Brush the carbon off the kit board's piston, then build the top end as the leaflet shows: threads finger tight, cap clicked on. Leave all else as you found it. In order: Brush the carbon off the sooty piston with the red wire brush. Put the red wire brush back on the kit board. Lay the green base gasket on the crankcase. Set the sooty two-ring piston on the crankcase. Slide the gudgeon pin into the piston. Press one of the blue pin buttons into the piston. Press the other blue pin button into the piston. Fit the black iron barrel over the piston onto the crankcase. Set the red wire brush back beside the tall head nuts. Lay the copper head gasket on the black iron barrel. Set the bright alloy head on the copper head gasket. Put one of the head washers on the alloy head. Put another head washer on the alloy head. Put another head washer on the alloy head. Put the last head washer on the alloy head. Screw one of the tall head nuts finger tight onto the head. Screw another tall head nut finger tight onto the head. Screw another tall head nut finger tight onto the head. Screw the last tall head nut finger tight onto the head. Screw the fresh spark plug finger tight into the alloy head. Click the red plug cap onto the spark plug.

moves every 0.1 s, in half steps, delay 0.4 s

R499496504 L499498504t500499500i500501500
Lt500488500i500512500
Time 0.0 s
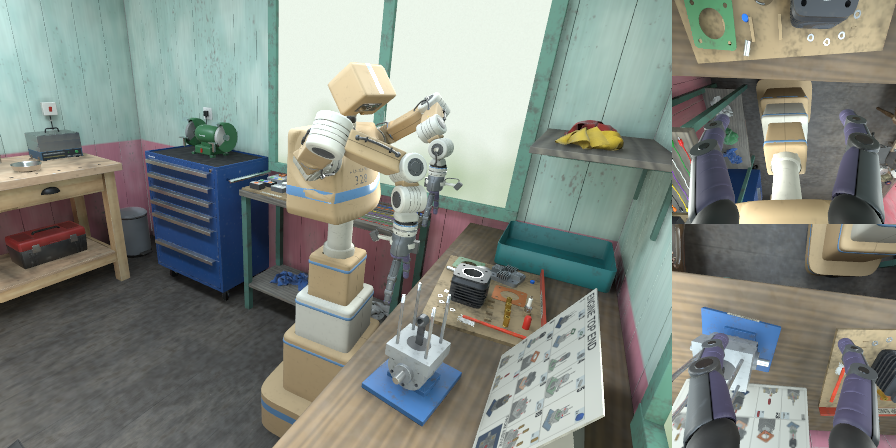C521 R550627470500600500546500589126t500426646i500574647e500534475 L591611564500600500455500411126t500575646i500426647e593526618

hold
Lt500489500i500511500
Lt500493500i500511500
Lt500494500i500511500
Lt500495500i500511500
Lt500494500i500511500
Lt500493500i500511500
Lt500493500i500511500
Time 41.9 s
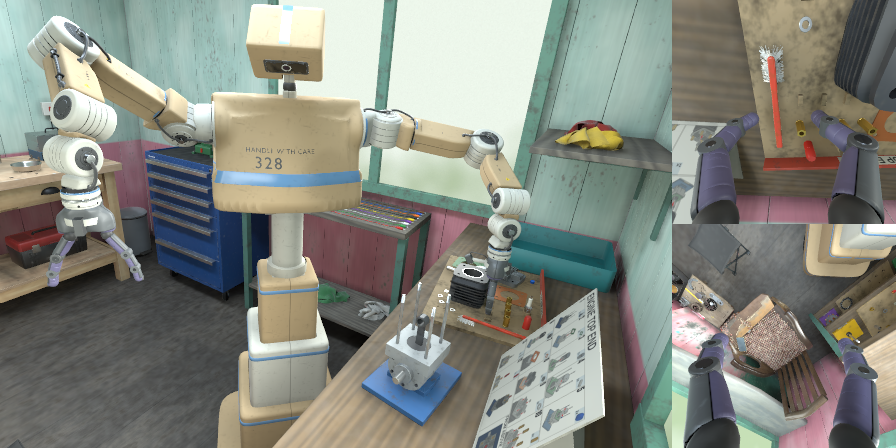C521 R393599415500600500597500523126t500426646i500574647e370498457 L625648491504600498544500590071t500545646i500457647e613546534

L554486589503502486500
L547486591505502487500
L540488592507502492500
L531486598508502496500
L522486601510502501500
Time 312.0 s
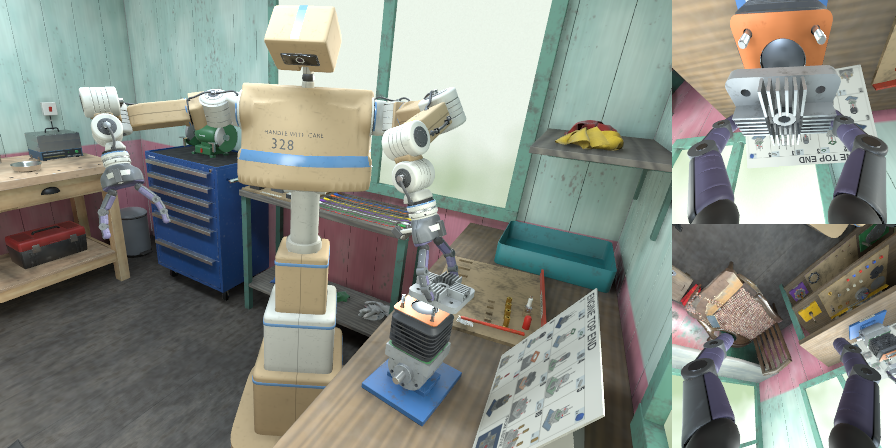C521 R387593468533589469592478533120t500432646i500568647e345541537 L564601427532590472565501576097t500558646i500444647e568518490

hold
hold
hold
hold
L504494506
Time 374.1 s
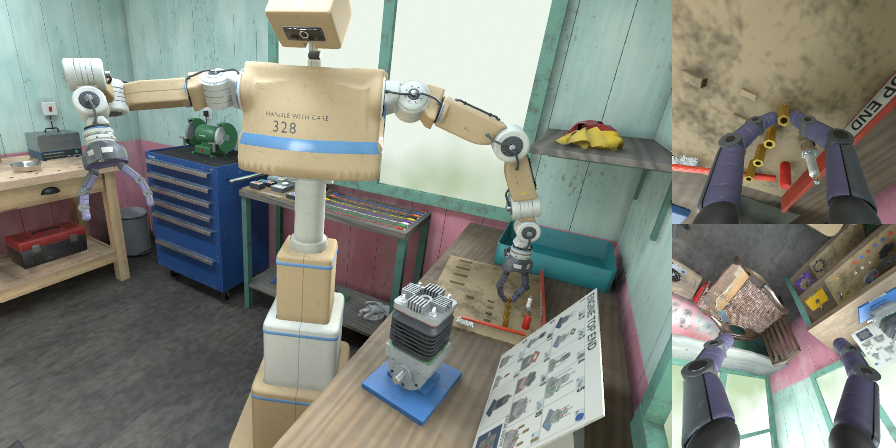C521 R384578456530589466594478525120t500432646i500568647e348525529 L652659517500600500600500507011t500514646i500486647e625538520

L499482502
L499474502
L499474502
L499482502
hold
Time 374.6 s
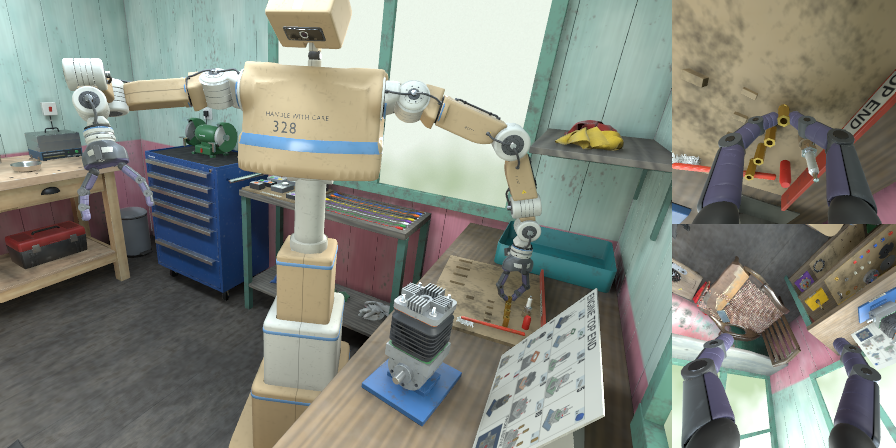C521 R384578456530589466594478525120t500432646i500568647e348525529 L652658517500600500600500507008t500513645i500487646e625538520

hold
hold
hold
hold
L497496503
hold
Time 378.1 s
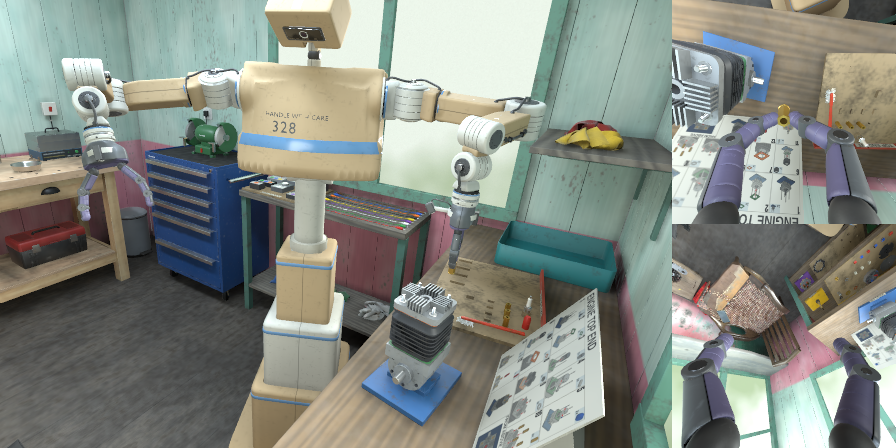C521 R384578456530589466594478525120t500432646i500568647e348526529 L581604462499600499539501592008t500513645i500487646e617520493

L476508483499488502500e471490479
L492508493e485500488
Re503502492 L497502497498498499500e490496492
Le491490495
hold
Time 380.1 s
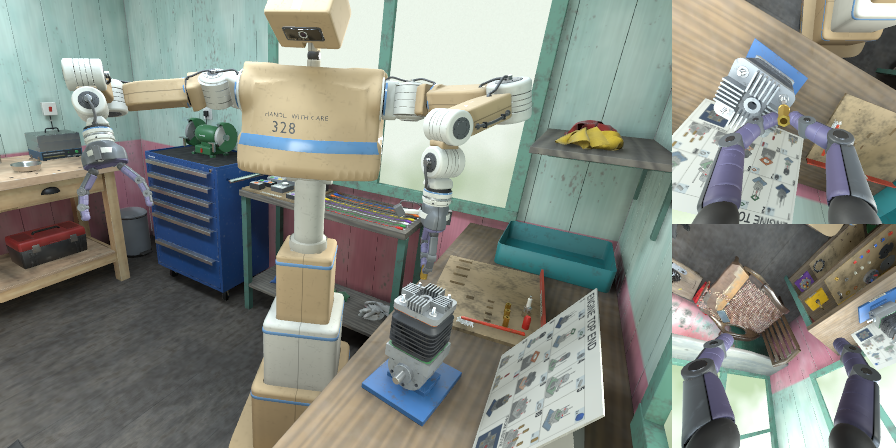C521 R384578456530589466594478525120t500432646i500568647e348526529 L559599445499600499506501600008t500513645i500487646e600509475

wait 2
L501500503
L502504501
L502506501
L501506503
hold
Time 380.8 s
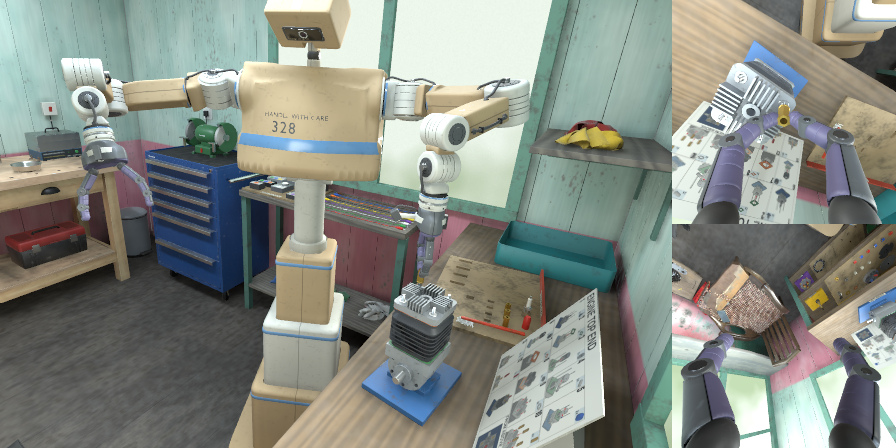C521 R384578456530589466594478525120t500432646i500568647e348526529 L558602445499600499506501600008t500513645i500487646e598511474

hold
hold
L501502503503500499500t500483492i500525488
L501506503t500482492i500526487
L501508503501500498500t500482491
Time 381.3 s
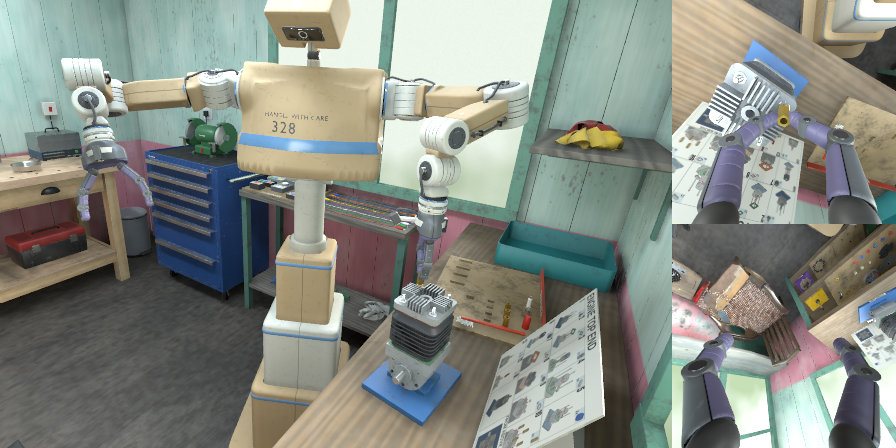C521 R384578456530589466594478525120t500432646i500568647e348526529 L558603445499600499506501600008t500513645i500487646e598512474

L501508503501508498500i500526486
L501502504501546498500e492492493
L501500504500586500500
L503502503500604500500
L502500505500608500500e492488497
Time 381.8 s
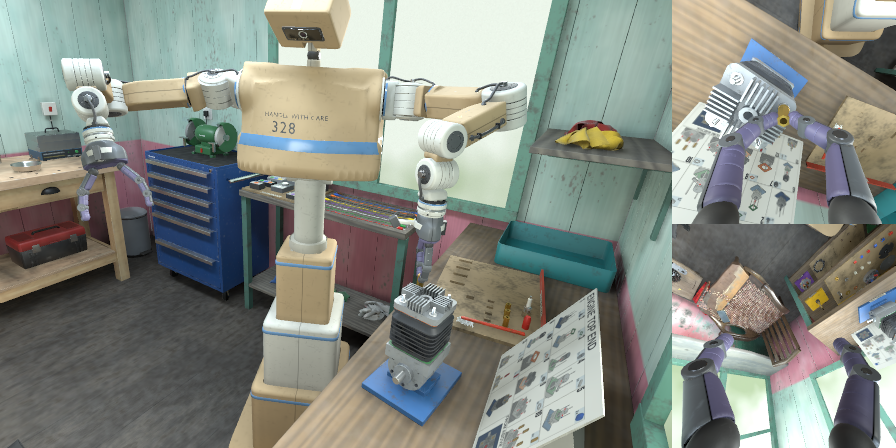C521 R384578456530589466594478525120t500432646i500568647e348526529 L558605445500600501506499600008t500512645i500488646e597513473

L502500505502612501500
L503500503502610501500
L503502503502610501500
L502500505500610500500e489484496
L503500503500612500500
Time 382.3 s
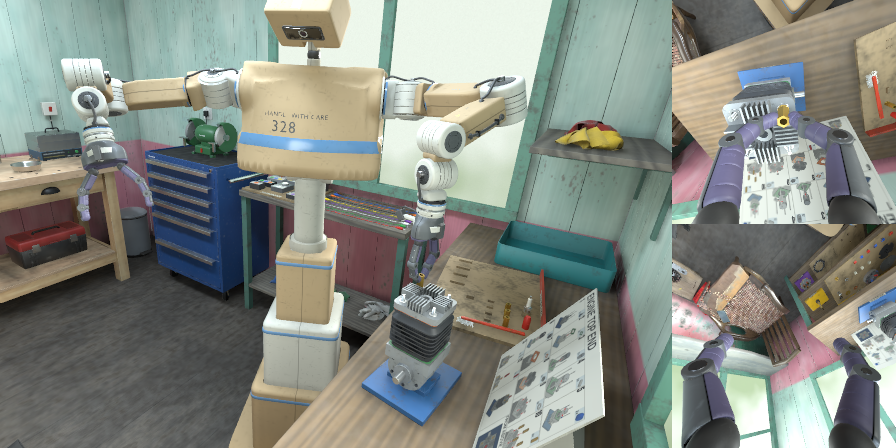C521 R384579457530589466594478525120t500432646i500568647e348525529 L558605445501600500578500563008t500512645i500488646e596510473

L503502503502612501500
L503500503502610501500e499502497
L503500503500612500500
L503502503500610500500
L503500503500608500500e497504497
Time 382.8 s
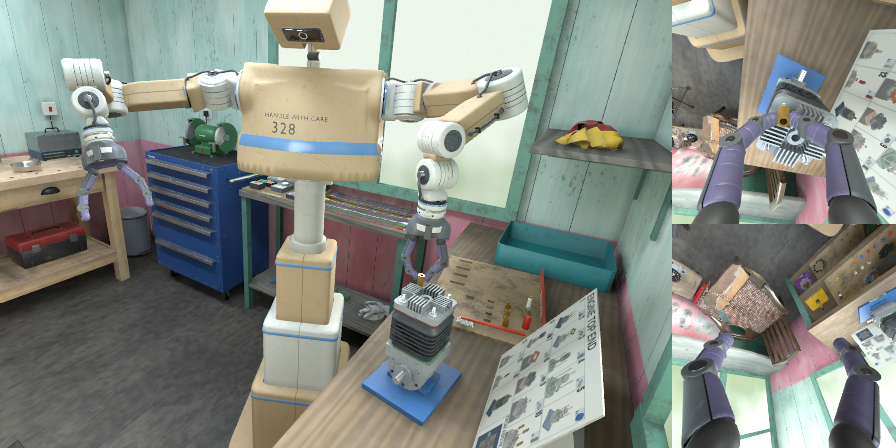C521 R384578456530589466594478525120t500432646i500568647e348526529 L558605445500600500594500466008t500512645i500488646e594506472

L503500503500612500500
L503502503500610500500e495510496
L503500503500610500500
L503500503502610501500
L501502503502610501500e493504495
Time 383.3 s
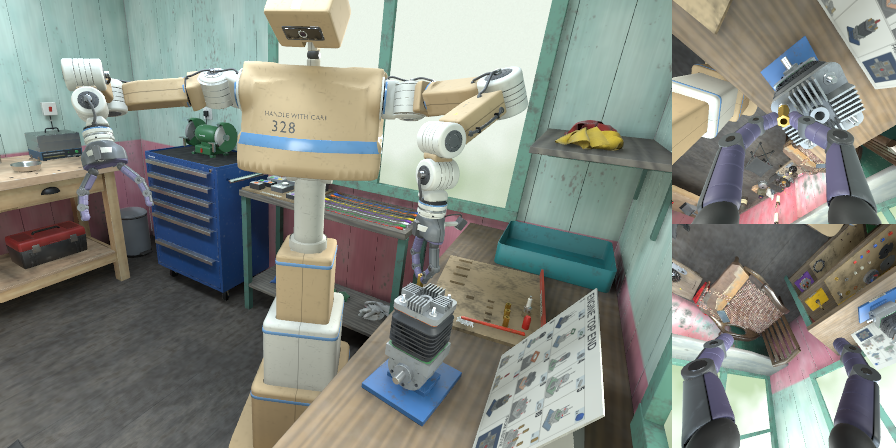C521 R384578456530589466594478525120t500432646i500568647e348525529 L558605445500600501518501402008t500512645i500488646e594506472

L501500503500610500500
L501500503499608502500
L501500503499610502500e498504499
L501500503500612500500
L501500503500610500500e497506497
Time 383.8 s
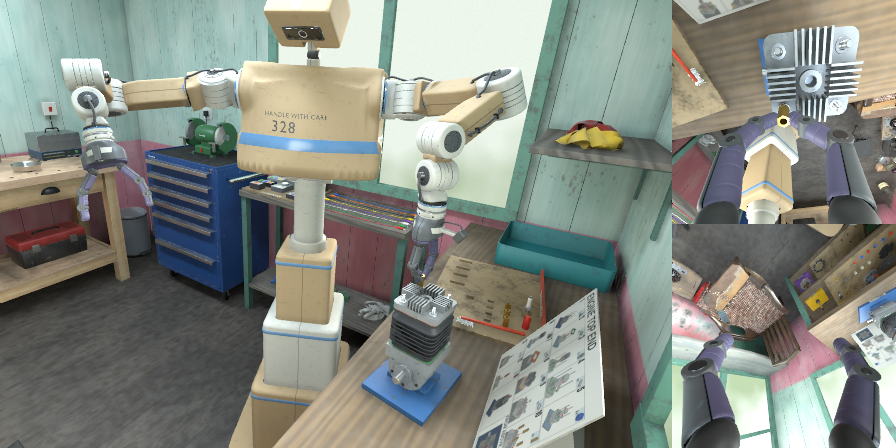C521 R384578456530589466594478525120t500432646i500568647e348525529 L558605445500600501425501434008t500512645i500488646e594506472

L501500503502610501500
L501502503502602501500t500487494i500520491
L501500503500564500500t500495498i500507497
L503500503499524502500t500501500i500499500
Lt500503500i500497500
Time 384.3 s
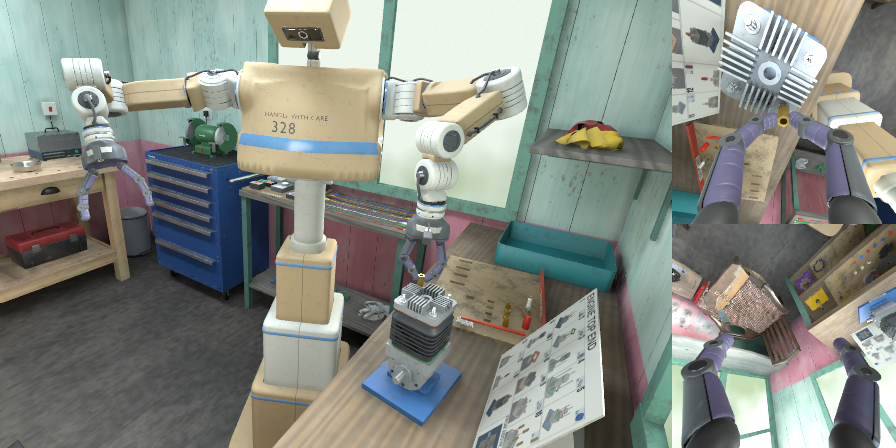C521 R384578456530589466594478525120t500432646i500568647e348526529 L558605445501600501405500530008t500512645i500488646e593506472

Lt500504500i500497500
hold
L501498503i500498500
Lt500502500i500498500
L501498503500492500500t500502501
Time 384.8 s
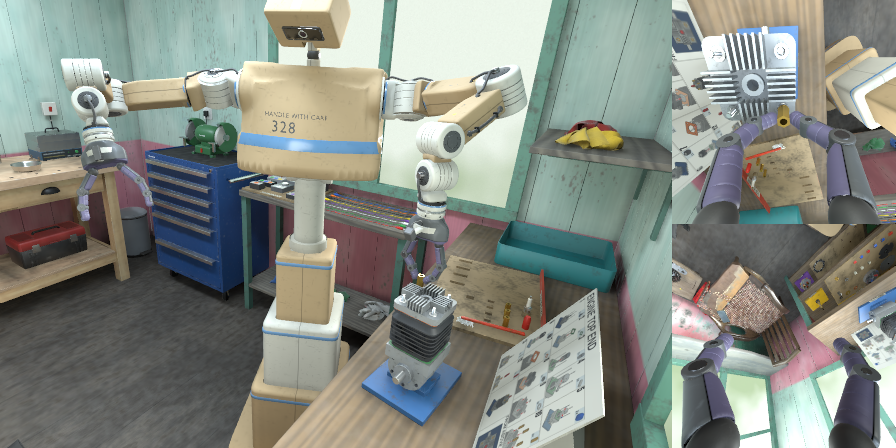C521 R384578456530589466594478525120t500432646i500568647e348525529 L558606445500600501424500565013t500515645i500485646e593505472

L501498503500456500500
L501498503498416499500i500499501
L503498503499396497500t500501500
L501498504500394500500
L501496503500392500500
L503498503500394500500
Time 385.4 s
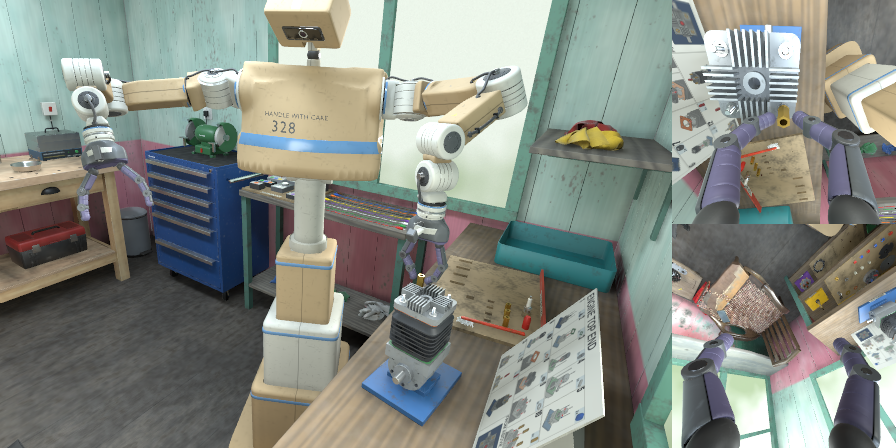C521 R384578456530589466594478525120t500432646i500568647e348525529 L558606445500600501415499553019t500518646i500482646e593506472

L501498503498392499500
L501498504498392499500
L501498503500394500500
L501498503500394500500e496510499
L501498503500394500500
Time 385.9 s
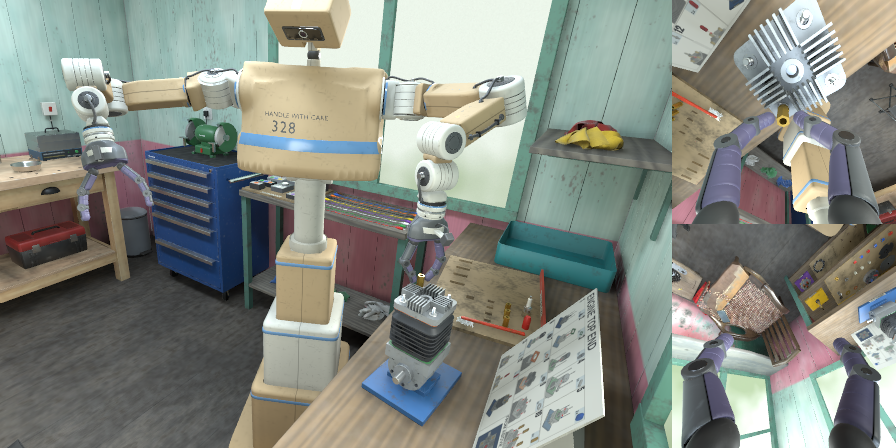C521 R384578456530589466594478525120t500432646i500568647e348525529 L558606445500600501409501458021t500519646i500481647e595510472

L501498503500394500500e492496497
L501498503500392500500
L501496503500394500500
L501498503501394498500e493500495
L501498503501392498500e489492494
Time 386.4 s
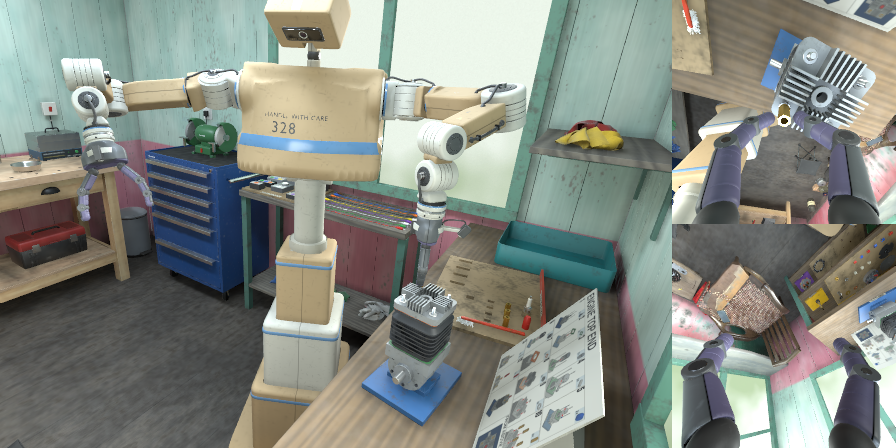C521 R384578456530589466594478525120t500432646i500568647e348526529 L558606445500600501487501401021t500519646i500481647e597514473

L501498503498392499500
L501498503498392499500e496506499
L501498503500394500500e495494496
L501498503500392500500
L501498503500394500500
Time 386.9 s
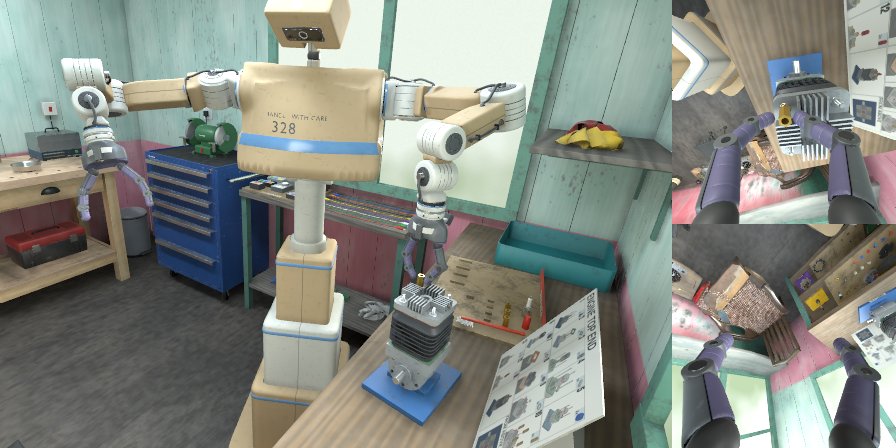C521 R384578456530589466594478525120t500432646i500568647e348526529 L558606445500600501576500435021t500519646i500481647e596513473

L501498503500394500500e494498498
L502498501498394499500
L502498501498394499500e498502499
L503498503500394500500e494496498
L503498503500402500500
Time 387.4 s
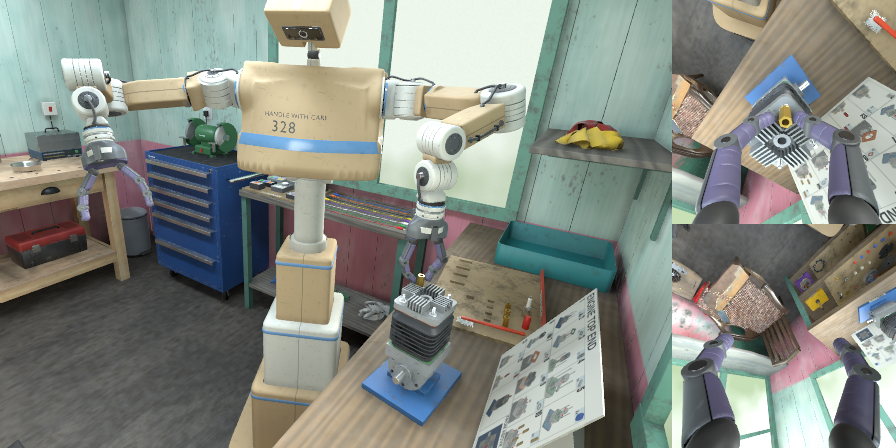C521 R384578456530589466594478525120t500432646i500568647e348525529 L557606445500600501595499531021t500519646i500482647e596514473

L501496503500440500500e499498497
L501498503500478500500
hold
hold
L504494501497498501500
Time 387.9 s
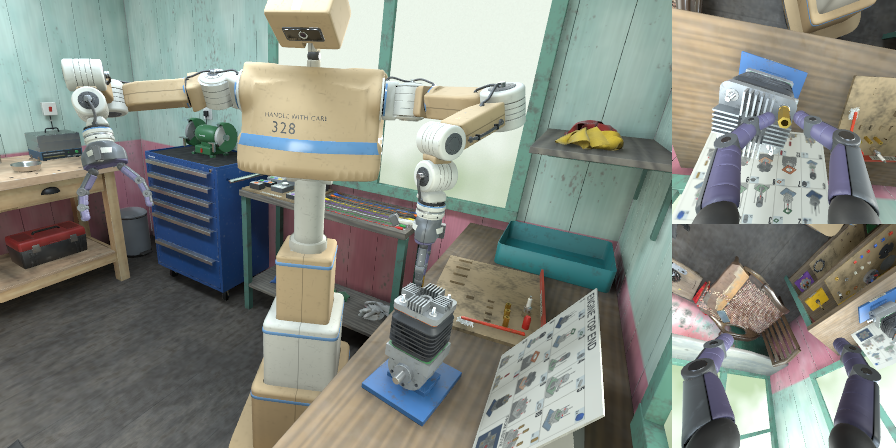C521 R384578456530589466594478525120t500432646i500568647e348526529 L558606445501600501527499596021t500519646i500482647e596513473

L506492502t500495500i500506500
L506494502497498501500
hold
L501498503500500500500t500495500i500506499
Lt500501500i500503500
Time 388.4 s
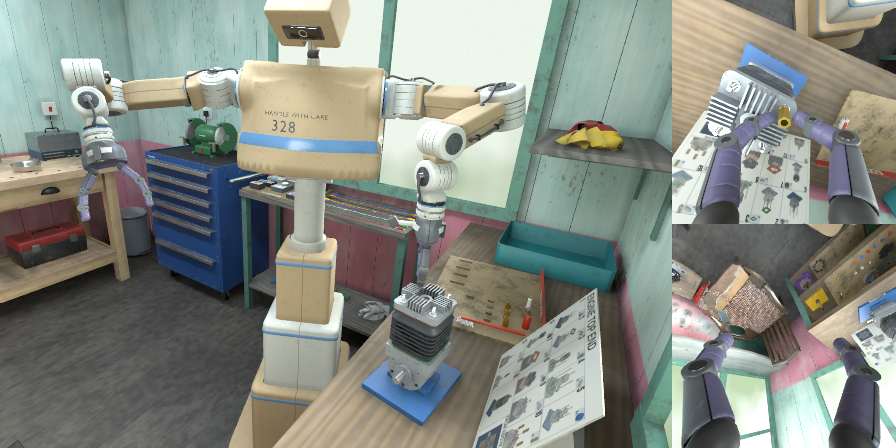C521 R384578456530589466594478525120t500432646i500568647e348525529 L558606445500600500516500599021t500519646i500482647e596513473

Lt500493497i500511495
Lt500486494i500521490
Lt500480490i500528484
L501498503500508500500t500481491i500527485
L501498503500544500500t500481491
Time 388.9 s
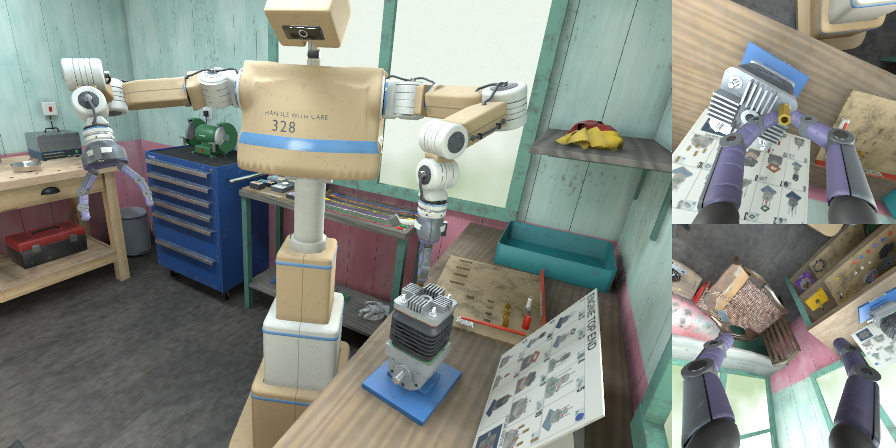C521 R384578456530589466594478525120t500432646i500568647e348525529 L558605445500600500516500599011t500515647i500487647e597512473

L501496503500584500500
L501496503500602500500e492486497
L501498503500606500500
L502496505498608499500
L503496503498608499500e492486497
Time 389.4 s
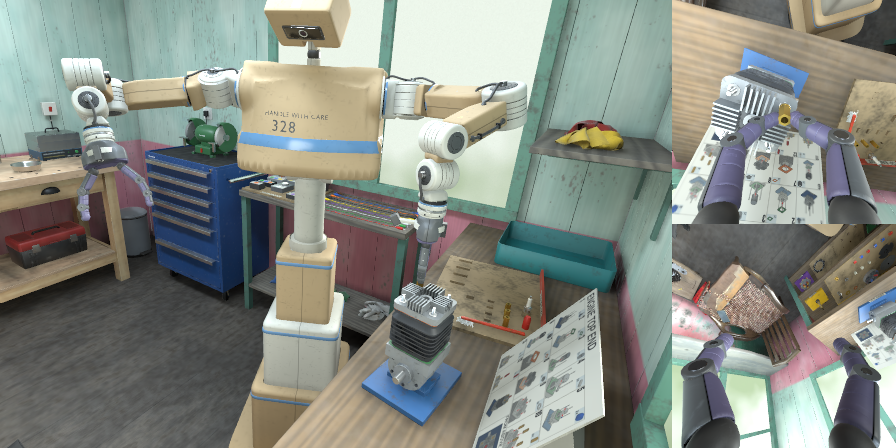C521 R384578456530589466594478525120t500432646i500568647e348525529 L558605445500600500538500593008t500513645i500489646e597512473

L503498503501608498500
L503496503501608498500
L503496503501608498500
L503498503500608500500e487486493
L505498504500608500500e493496495
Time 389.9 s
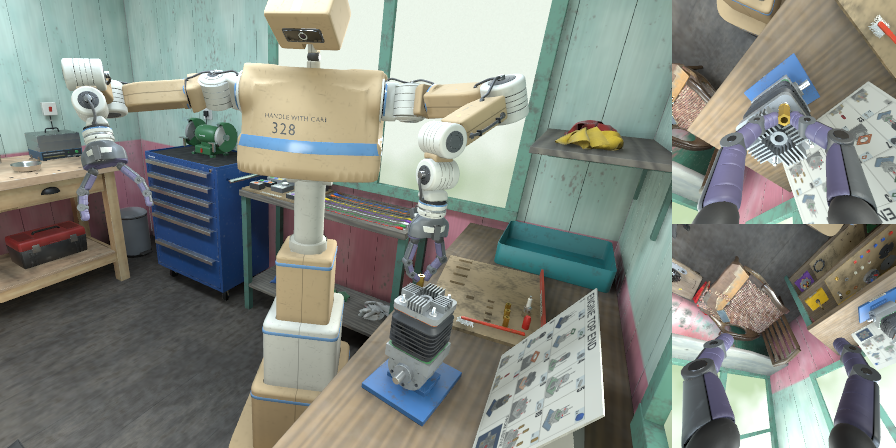C521 R384578456530589466594478525120t500432646i500568647e348526529 L558605445499600499598501519008t500513645i500489646e596509473

L505498504498606499500
L505496504498606499500
L505496504501606498500e498500499
L506498502501606498500
L506496502500608500500
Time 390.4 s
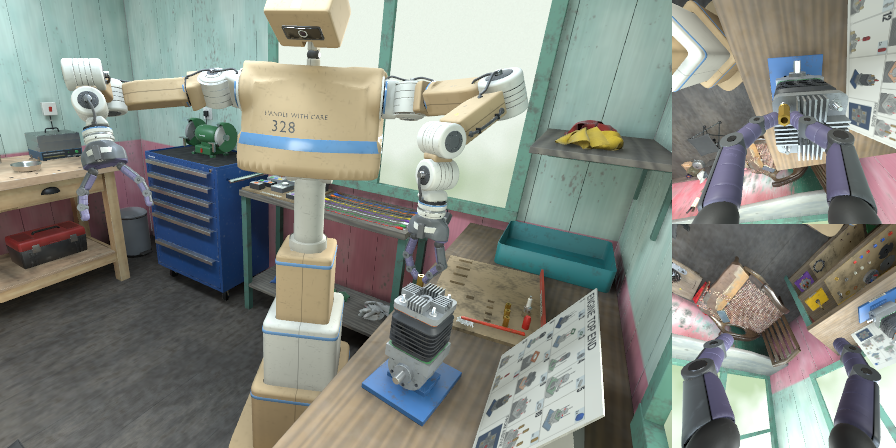C521 R384578456530589466594478525120t500432646i500568647e348525529 L558606445500600500567500426008t500513645i500489646e595506472

L506496502498606499500e497506497
L504498501498606499500
L504498501500608500500
L504496501500606500500e498502499
L504496501498606499500
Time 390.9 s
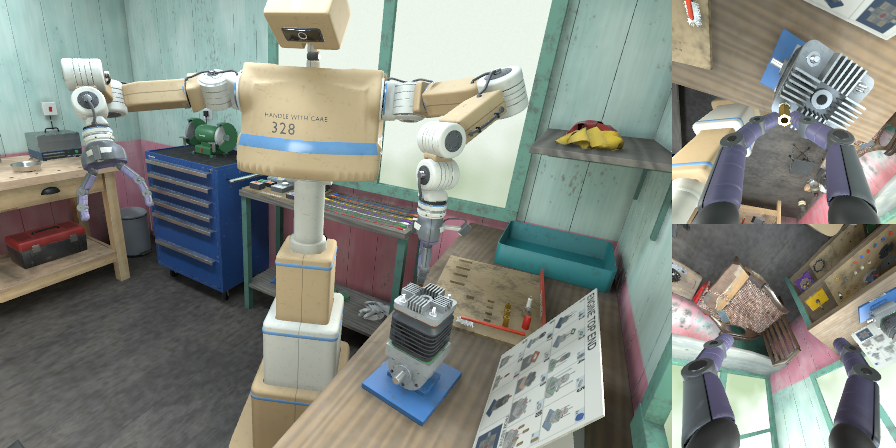C521 R384578456530589466594478525120t500432646i500568647e348526529 L558605445500600500474500403008t500513645i500489646e594506473

L504496499498606499500
L504498499500610500500e497504497
L504498501500606500500
L502498501498606499500
L502496501498598499500t500486494i500521490
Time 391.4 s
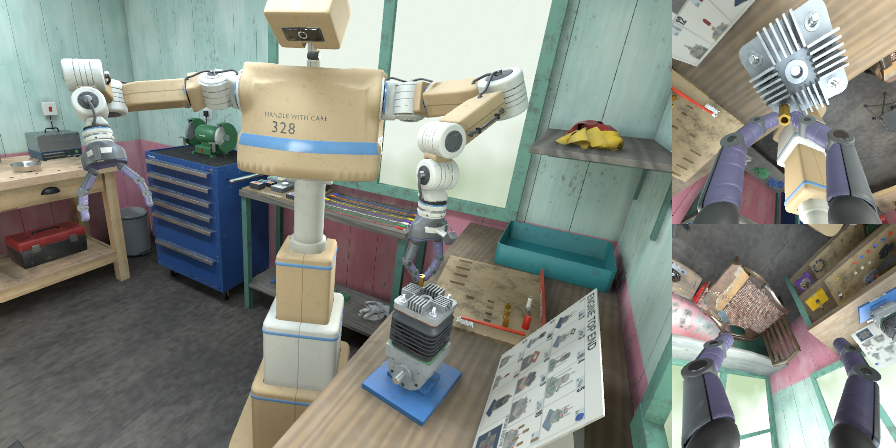C521 R384578456530589466594478525120t500432646i500568647e348526529 L558606445500600500404500471008t500513645i500489646e595506473

L502496501500564500500t500495498i500507497
Lt500501500i500499500
Lt500503500i500497500
Lt500505500i500495500
hold
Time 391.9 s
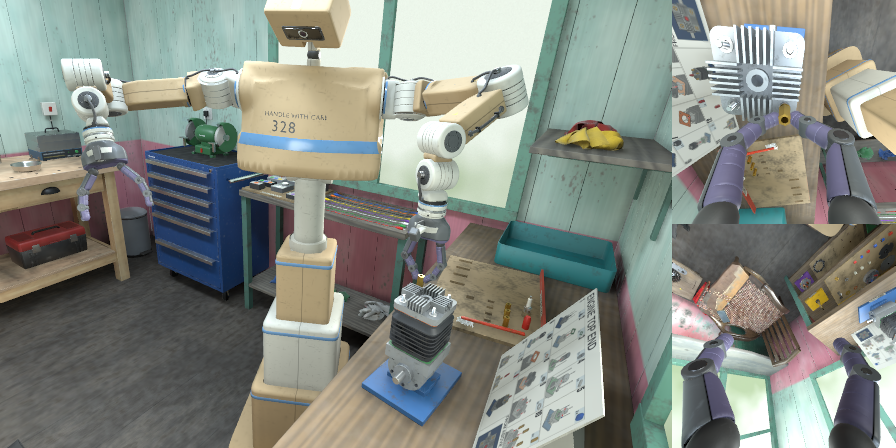C521 R384578456530589466594478525120t500432646i500568647e348525529 L558606445500600500417500555008t500513646i500489646e594505472

Lt500502500i500496500
hold
L503498503500494500500i500498500
L503498503500456500500
L501498503500414500500
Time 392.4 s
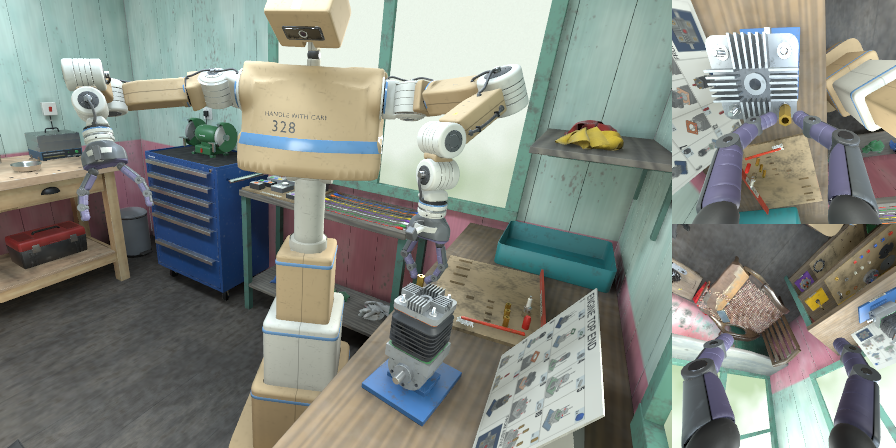C521 R384578456530589466594478525120t500432646i500568647e348525529 L558605445500600500423500563018t500519646i500484646e594505472

L501498503499396502500
L501498503499394502500
L502498505500394500500e500510500
L501498503500394500500
L501498503500392500500
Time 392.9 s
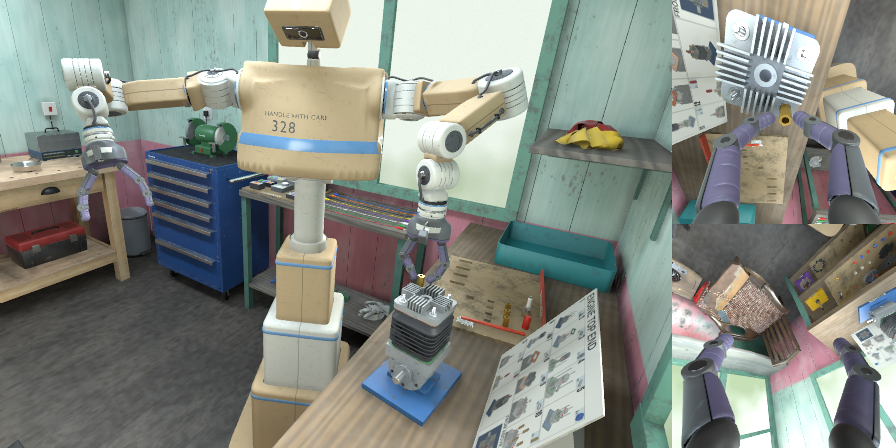C521 R384578456530589466594478525120t500432646i500568647e348525529 L558605445500600500406500535021t500519646i500482646e594506472

L501498503500394500500
L501498503500394500500
L501498503499394502500e499506497
L501498504500394500500
L501498503500392500500
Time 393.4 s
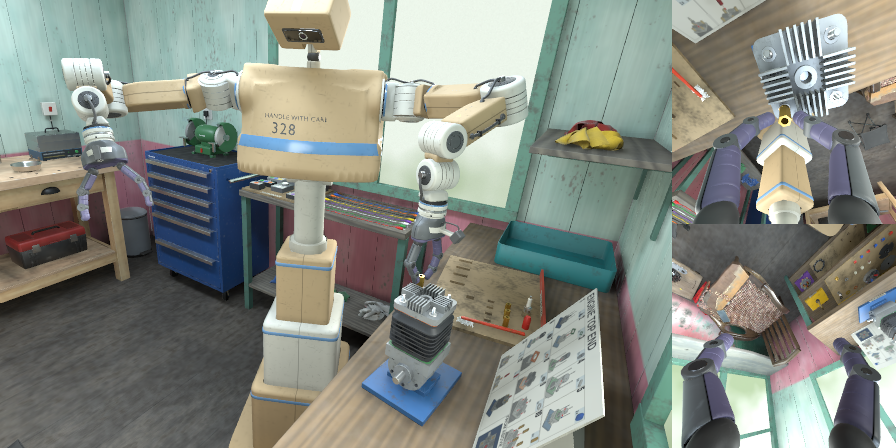C521 R384578456530589466594478525120t500432646i500568647e348526529 L558605445500600500420500440021t500519646i500482646e596510473

L501500503500392500500
L501496503499394502500
Re500502494 L501498503499392502500e498500499
L501498503500392500500
L501496503500396500500e497498497
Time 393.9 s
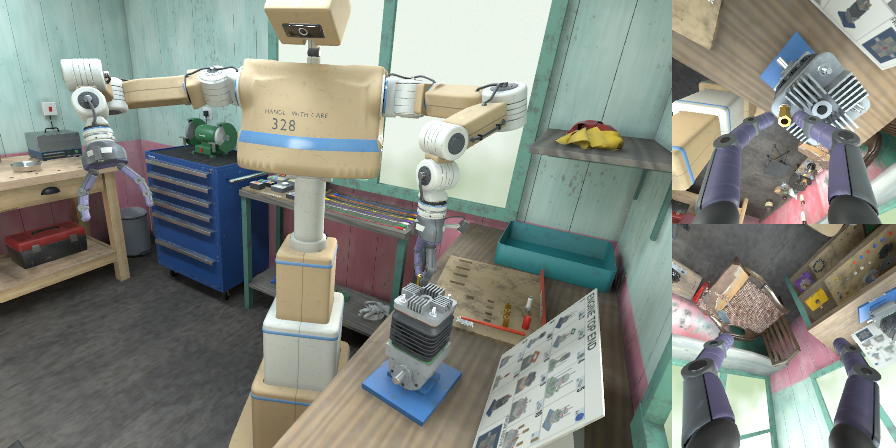C521 R384578456530589466594478525120t500432646i500568647e348524529 L558606445500600500518500402021t500519646i500482646e597513473

Re503506491 L499496502500394500500
L501498503500394500500e495498496
L501498503499392502500
L502498501499392502500e498502499
L503500503500392500500e495498496
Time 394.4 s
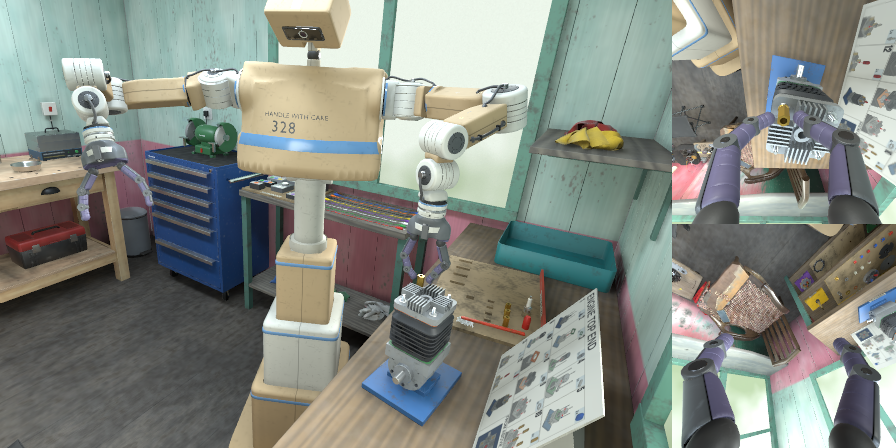C521 R384578456530589466594478525120t500432646i500568647e348524529 L558605445500600500593500462021t500519646i500482646e597514473

L501498503500392500500e493496495
L499496502499394502500
L501498503499392502500
L504498501500400500500e495494496
L503498503500438500500
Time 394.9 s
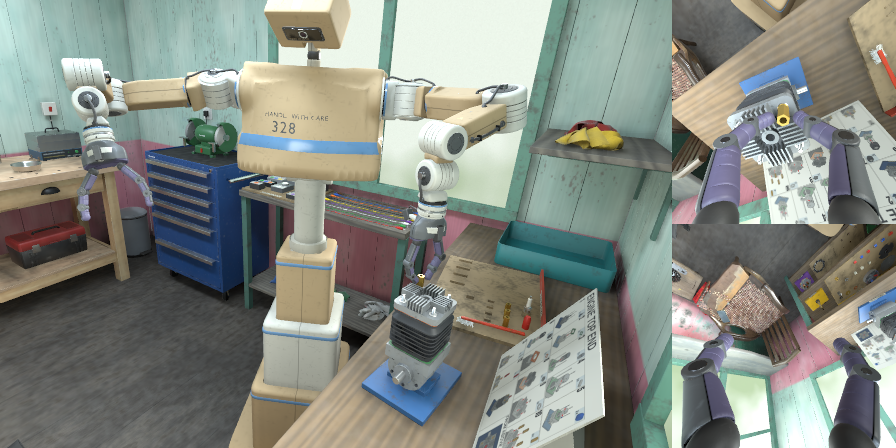C521 R384578456530589466594478525120t500432646i500568647e348525529 L558606445500600500581500558021t500519646i500482646e597514473

L501496503500478500500
L501498503
hold
hold
L501498503499498502500
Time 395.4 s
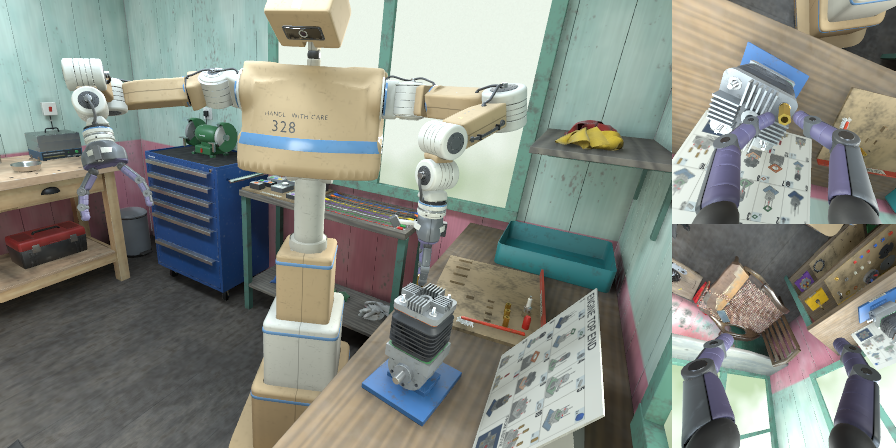C521 R384578456530589466594478525120t500432646i500568647e348525529 L558606445500600500517500599021t500519646i500482646e597513473

Lt500495500i500505500
hold
L501498503500500500500t500495500
Li500505500
Lt500501500i500505500
Lt500499500i500501500
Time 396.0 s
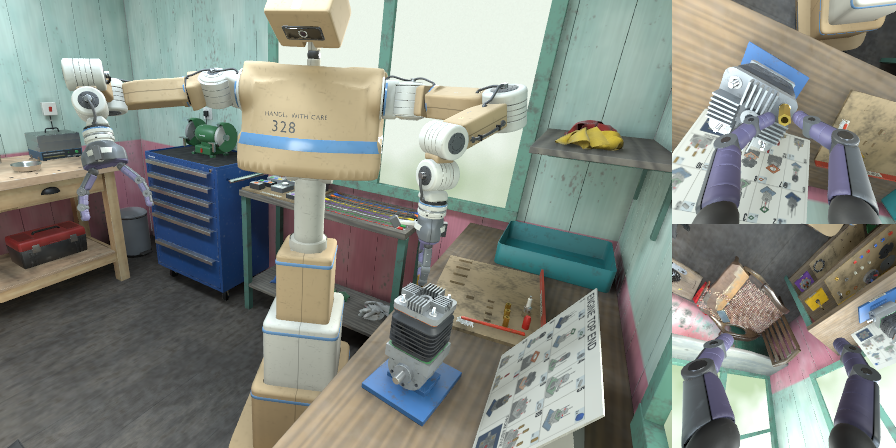C521 R384578456530589466594478525120t500432646i500568647e348525529 L558606445500600500515500599017t500517646i500483647e597513473

Lt500492497i500510496
Lt500483493i500519490
L503498503500506500500t500479490i500527485
L501498503500544500500
L501498503500586500500e495484496
L501498503500604500500
L501498503500606500500
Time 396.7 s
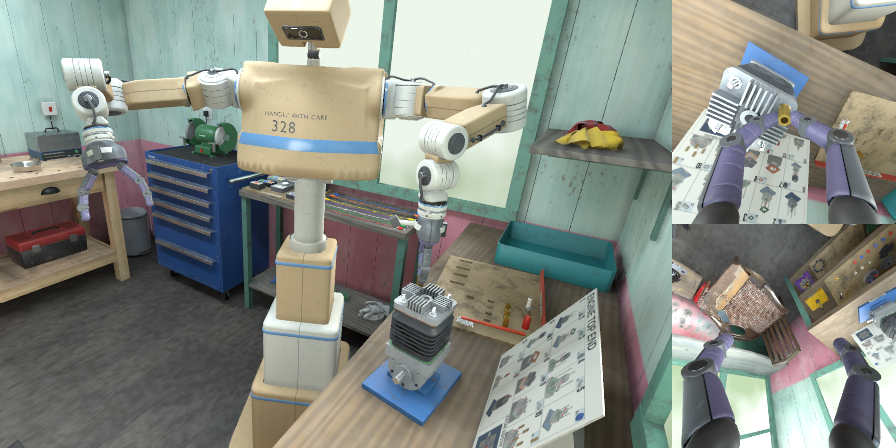C521 R384578456530589466594478525120t500432646i500568647e348525529 L558606445500600500516500599008t500513646i500488646e597514473

L501498503500606500500
L501496503498606499500
L503496503498606499500e492484497
L503498503500608500500
L503498503500606500500
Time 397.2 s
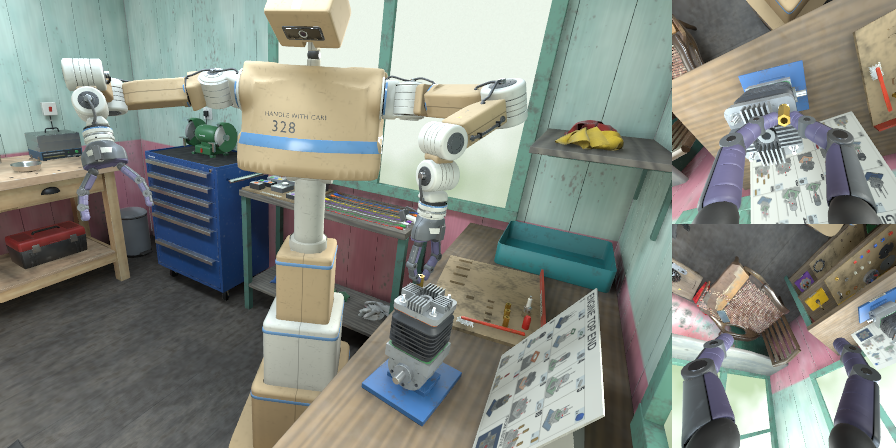C521 R384578456530589466594478525120t500432646i500568647e348525529 L558606445500600500583500555008t500513646i500488646e596511473

L503496503500608500500
L503498503500606500500
L503498503498606499500
L503496503498606499500
L503498503500608500500
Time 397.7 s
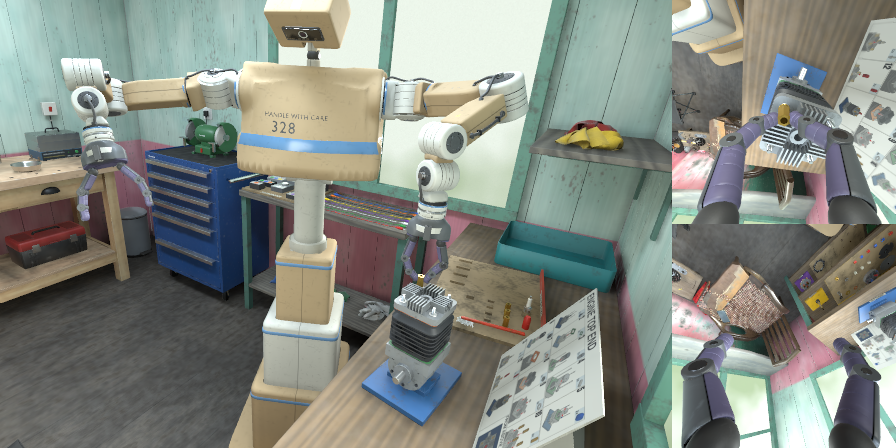C521 R384578456530589466594478525120t500432646i500568647e348525529 L558606445499600500591501459008t500513646i500488646e595508473

L503498503500606500500e499506497
L503498503498608499500
L506498502498608499500
L506496502498608499500e496504499
L504498501500608500500
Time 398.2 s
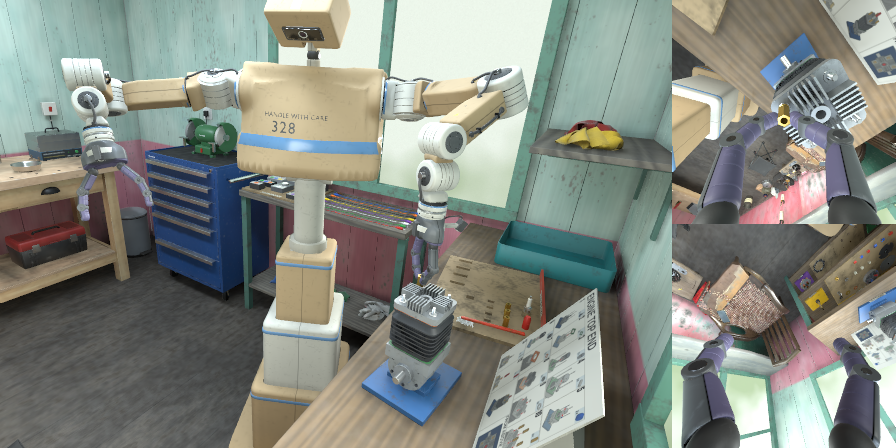C521 R384578456530589466594478525120t500432646i500568647e348525529 L558606445499600500514501401008t500513646i500488646e594506472

L504498501500608500500e497504497
L504496501498606499500
L504498501498608499500
L504498501500608500500e500502500
L504498501500606500500
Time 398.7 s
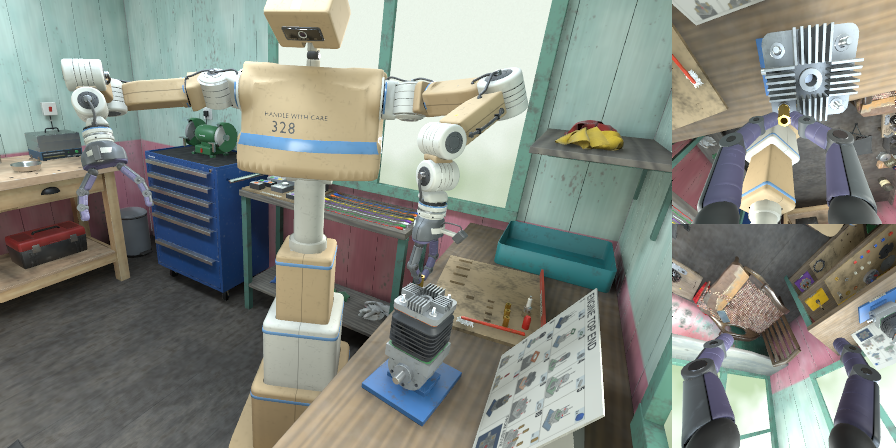C521 R384578456530589466594478525120t500432646i500568647e348525529 L558606445499600501424500435008t500513646i500488646e595506472

L504498501500608500500
L504498501500598500500t500486494i500521490
L504498501500562500500t500495498i500507497
L504498501498524499500t500501500i500499500
Lt500503500i500497500
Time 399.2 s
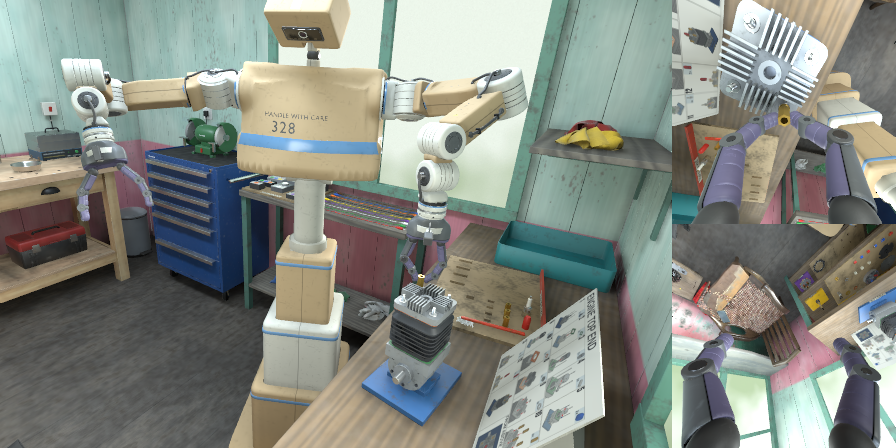C521 R384578456530589466594478525120t500432646i500568647e348525529 L558606445500600500405500530008t500513646i500488646e594506472

Lt500504500i500495500
hold
hold
Li500498500
L501496503499492502500t500501500i500498500
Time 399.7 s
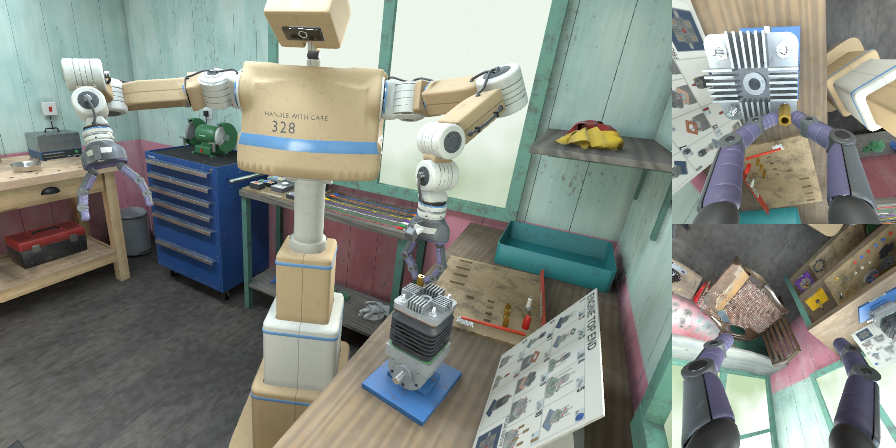C521 R384578456530589466594478525120t500432646i500568647e348525529 L558606445500600500423500564013t500516646i500486646e593505472

L501496503499456502500
L501498503502416501500
L501500503502396501500
L501498503500394500500
L501498504500394500500
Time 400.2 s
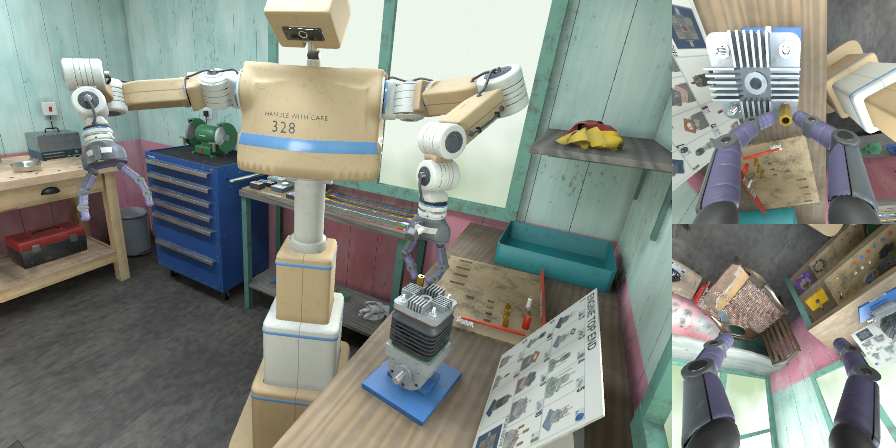C521 R384578456530589466594478525120t500432646i500568647e348525529 L558606445500600500418500558020t500519646i500482646e594505472

L502498505500396500500
L503498503500392500500
L501498503500394500500
L501498503500396500500e501506498
L499498502500394500500
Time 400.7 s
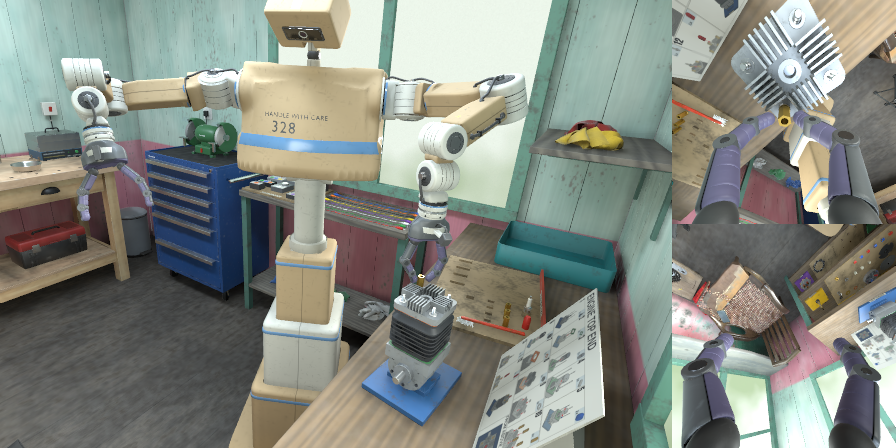C521 R384578456530589466594478525120t500432646i500568647e348525529 L558606445500600500406500466021t500519646i500482646e596509473

L501498503500392500500
L501498503500394500500
L501498503500394500500
L501498503500394500500
L501498503500392500500e497496497
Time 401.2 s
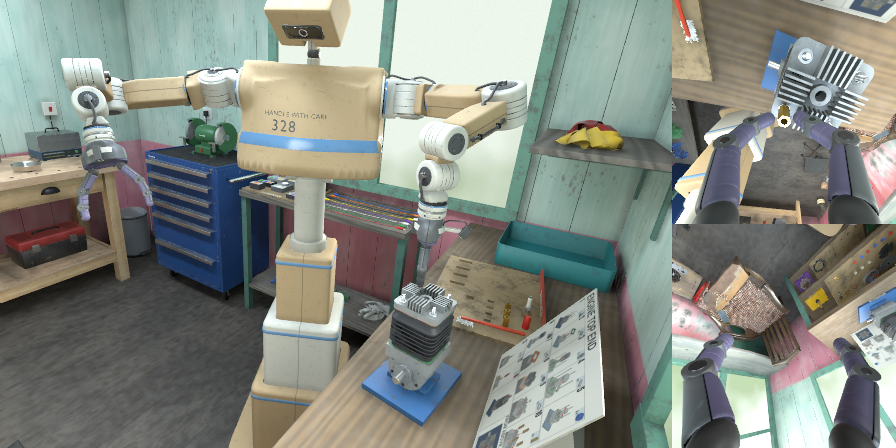C521 R384578456530589466594478525120t500432646i500568647e348524529 L558606445500600500479500402021t500519646i500481646e597512473

L499498502499394502500
L501496503500396500500e499502497
L501498503500394500500e492496497
L501498503500392500500e493492495
L501496503499394502500
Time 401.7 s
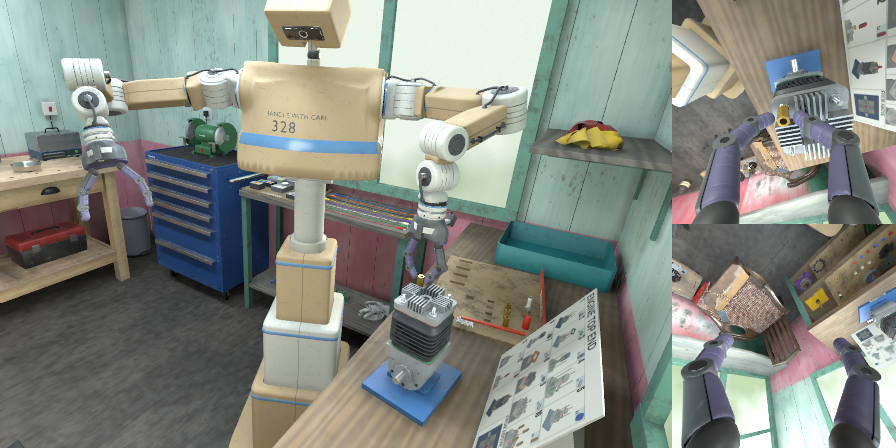C521 R384578456530589466594478525120t500432646i500568647e348525529 L558606445500600500571500430021t500519646i500481646e597514473

L501498503499392502500
L503498503502394501500e497498497
L503498503502392501500
L502498501500394500500e497502497
L502498501500392500500e495496496
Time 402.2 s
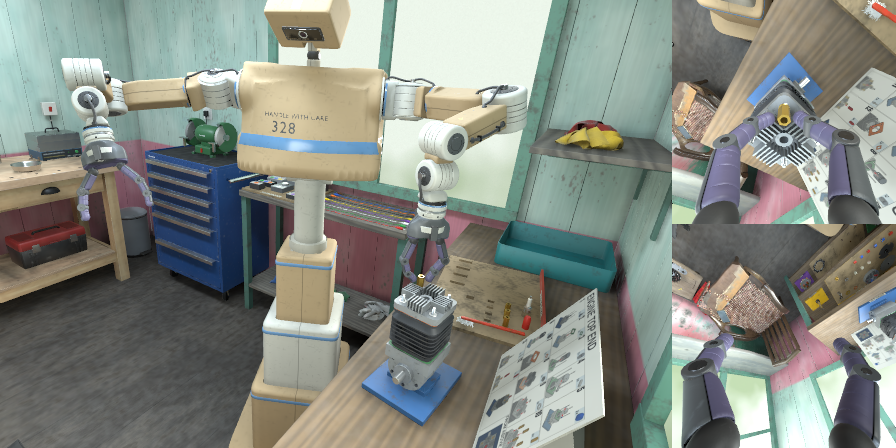C521 R384578456530589466594478525120t500432646i500568647e348525529 L558606445500600499599500513021t500519646i500481646e597514473

L501498503500400500500e495494496
L501498503500436500500
hold
hold
hold
